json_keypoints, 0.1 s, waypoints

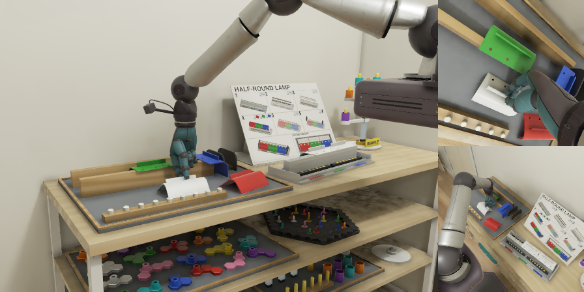R 492 404 47, -59 6 -80, 80 -9 -60, 0, tips 15 39 124, 24 53 126, 6 54 125, -9 40 59, -21 40 54. Base. Camera -448 905 369, 82 -53 -22, -54 -84 1
{"arm": {"points": [563.4, 396.1, 143.2, 484.1, 404.7, 52.9, 500.1, 402.9, 41.0], "thumb": [15.1, 39.1, 124.0], "index": [23.8, 52.9, 125.7], "middle": [6.2, 54.2, 124.6], "ring": [-9.4, 40.0, 58.9], "little": [-21.1, 39.9, 53.5]}, "base": [0.0, 0.0, 0.000]}

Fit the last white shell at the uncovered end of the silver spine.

{"arm": {"points": [562.8, 396.5, 158.6, 484.1, 404.6, 67.9, 500.1, 403.1, 56.0], "thumb": [16.9, 51.5, 119.7], "index": [22.2, 46.7, 123.3], "middle": [5.8, 49.9, 122.6], "ring": [-10.4, 41.0, 56.4], "little": [-20.9, 40.4, 52.4]}, "base": [0.0, 0.3, 0.000]}
